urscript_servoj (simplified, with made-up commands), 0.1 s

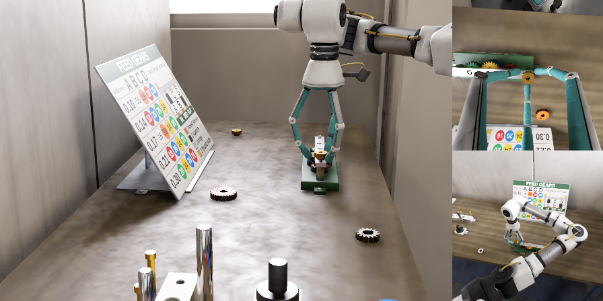R joints 75 94 -57 122 -82 100 -169, 339 -393 972, 0 1 -100, 95 31 0, 36, tips 0 -24 199, 21 12 199, -21 12 199. Torso joints 294. Base. Camera 1200 429 1324, -57 -77 -28, -80 60 -1
servoj([1.3094, 1.6454, -1.0032, 2.1312, -1.4278, 1.7455, -2.9498])
rq_move(202)
set_thumb([0.000, -0.024, 0.199])
set_index([0.021, 0.012, 0.199])
set_middle([-0.021, 0.012, 0.199])
set_torso([0.294])
set_base([0.000, 0.000, 0.0000])

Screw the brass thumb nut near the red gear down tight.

servoj([1.3086, 1.6464, -1.0041, 2.1303, -1.4274, 1.7441, -2.9384])
rq_move(208)
set_thumb([0.000, -0.022, 0.199])
set_index([0.018, 0.011, 0.199])
set_middle([-0.018, 0.011, 0.199])
